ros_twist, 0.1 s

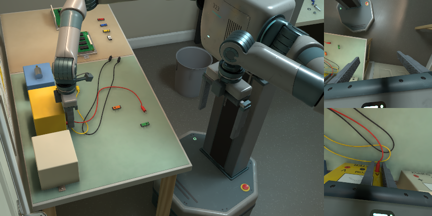R 670 -200 847, 0 1 -100, 30 95 1, 25. L 433 293 1157, 0 0 -100, 0 100 0, 128. Base. Camera 1122 790 1990, -49 -52 -70, -79 61 9

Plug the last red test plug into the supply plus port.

right_twist: {linear: {x: -0.114, y: 0.026, z: 0.099}, angular: {x: -0.01, y: 0.00, z: 0.17}}
right_gripper: {position: 0.025}
left_twist: {linear: {x: 0.000, y: 0.000, z: 0.000}, angular: {x: 0.00, y: 0.00, z: 0.00}}
left_gripper: {position: 0.128}
cmd_vel: {linear: {x: 0.000, y: 0.000}, angular: {z: 0.00}}
